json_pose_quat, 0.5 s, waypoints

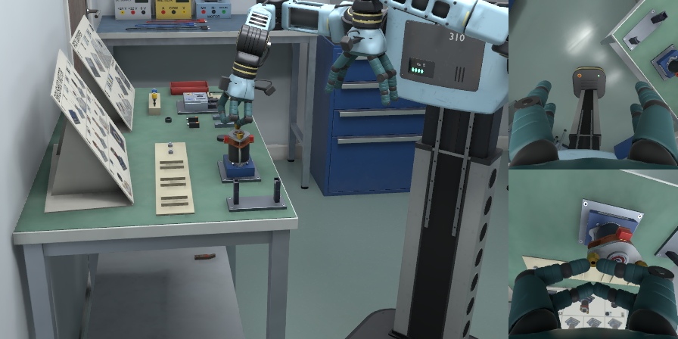R 405 -406 110, 22 -14 -97, 54 84 0, 6, tips 18 -11 107, 19 11 107, -19 6 108, -19 -6 108. L 407 -51 273, 0 0 -100, 0 -100 0, 112, tips 19 66 131, 19 -66 131, -19 -66 131, -19 66 131. Base. Camera 1591 556 657, -74 -55 -40, -60 80 2
{"right": {"position": [0.405, -0.406, 0.110], "rotation": [0.125, 0.279, 0.951, -0.036], "gripper": 0.006, "thumb": [0.018, -0.011, 0.107], "index": [0.019, 0.011, 0.107], "middle": [-0.019, 0.006, 0.108], "ring": [-0.019, -0.006, 0.108]}, "left": {"position": [0.407, -0.051, 0.273], "rotation": [0.001, -1.000, 0.000, 0.001], "gripper": 0.112, "thumb": [0.019, 0.066, 0.131], "index": [0.019, -0.066, 0.131], "middle": [-0.019, -0.066, 0.131], "ring": [-0.019, 0.066, 0.131]}, "base": [0.000, 0.000, 0.000]}

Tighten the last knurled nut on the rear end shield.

{"right": {"position": [0.406, -0.406, 0.112], "rotation": [0.127, 0.283, 0.950, -0.038], "gripper": 0.013, "thumb": [0.018, -0.016, 0.107], "index": [0.019, 0.015, 0.106], "middle": [-0.019, 0.010, 0.108], "ring": [-0.019, -0.011, 0.108]}, "left": {"position": [0.408, -0.052, 0.273]}}
